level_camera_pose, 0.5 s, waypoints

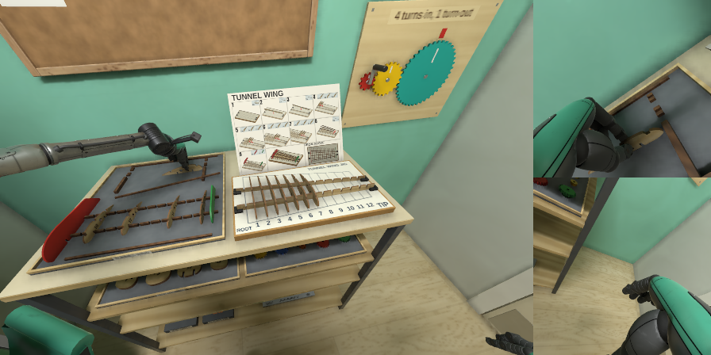R 478 565 19, 0 100 0, 26 0 96, 96, tips 15 -12 123, 21 106 124, 4 106 125, -13 107 122, -28 104 102. L -330 390 564, -3 99 10, 25 11 -96, 0, tips 15 -41 124, 16 -56 126, 6 -43 68, -9 -40 60, -21 -39 55. Base. Head 15 30. Camera 1276, -3 63 77, 100 4 0
R620641255500600500526500596096t500500500i500500500m500500500r500500500l500500500 L418597391497599510525511404000t500500500i500500500m500500500r500500500l500500500 B500500500 E500500

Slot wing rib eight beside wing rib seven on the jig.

L420577390498599510521510403000t501492497i501508498m500499497r499498498l500499498
